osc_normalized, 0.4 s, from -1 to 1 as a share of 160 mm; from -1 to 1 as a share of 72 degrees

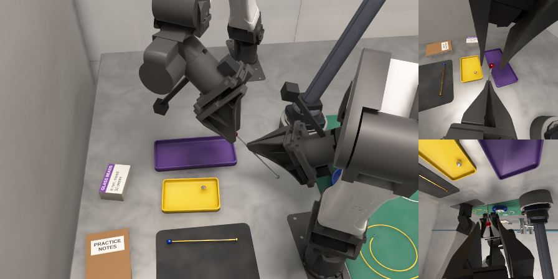R 180 88 122, -62 40 -67, -40 -90 -17, 36. L 143 109 102, 78 -30 -56, -45 -88 -15, 2. Camera 303 583 635, -11 -68 -72, -99 16 0

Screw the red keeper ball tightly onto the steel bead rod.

[-0.010, 0.006, 0.004, 0.106, -0.068, 0.112, 0.04, 0.000, 0.000, 0.000, 0.000, 0.000, 0.000, 1.00]
